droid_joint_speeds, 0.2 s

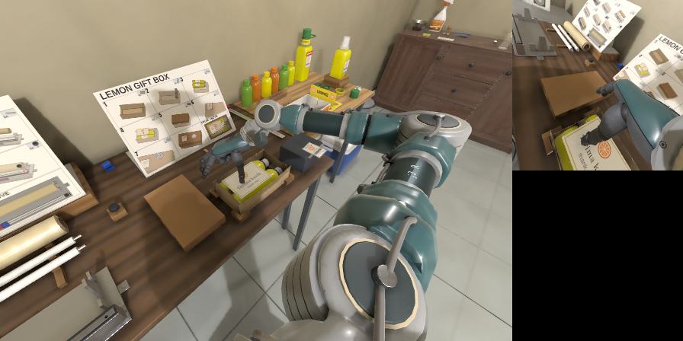R joints 103 103 -111 109 121 -49 -32, 409 -370 107, 0 30 -95, 88 45 14, 96, tips 15 -9 124, 23 101 126, 6 104 125, -10 40 66, -21 39 59. Torso joints 636. Base. Head -56 45. Camera 96 -73 559, 39 -58 -71, -83 -55 0

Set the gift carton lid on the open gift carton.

[-0.01, -0.70, -0.01, -0.17, 0.12, -0.24, -0.73, 0.00, 0.000, 0.000, 0.000, 0.000, 0.000, 0.000, 0.000, 0.000, 0.000, 0.000, 0.000, 0.000, 0.000, 0.000, 0.000, 0.000, 0.000, 0.000, 0.00, 0.00, 0.00]
